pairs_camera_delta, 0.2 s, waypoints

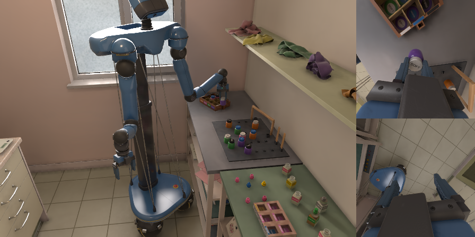R -287 294 1414, 2 90 44, -70 33 -63, 94. L 373 -168 2147, 11 84 54, 98 1 -22, 35. Base. Camera 1947, -2 -87 -50

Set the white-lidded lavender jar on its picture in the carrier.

R: position x=+0 y=+0 z=+0 | L: position x=-13 y=-15 z=+25 rotation rx=+1.3 ry=+7.5 rz=+5.5 grip=-35 | base forward=+0 left=+0 turn_left=+0.0
